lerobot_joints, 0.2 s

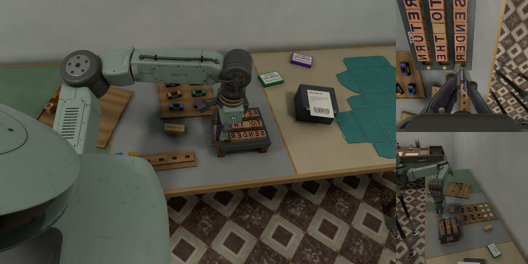R joints -2 102 78 103 -105 -98 -17, 524 -376 106, 0 0 -100, -100 -6 0, 4. Torso joints 607. Base. Camera -33 -188 865, 59 -12 -80, -11 -99 7
{"j1.pos": -1.9, "j2.pos": 102.4, "j3.pos": 78.1, "j4.pos": 103.5, "j5.pos": -105.1, "j6.pos": -98.3, "j7.pos": -17.4, "grip.pos": 3, "t1.pos": 607.4, "forward.pos": 0.0, "left.pos": 0.0, "turn_left.pos": 0.0}

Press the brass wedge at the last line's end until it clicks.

{"j1.pos": -1.7, "j2.pos": 102.2, "j3.pos": 78.3, "j4.pos": 103.8, "j5.pos": -104.9, "j6.pos": -98.1, "j7.pos": -17.9, "grip.pos": 0, "t1.pos": 607.4, "forward.pos": 0.0, "left.pos": 0.0, "turn_left.pos": 0.0}
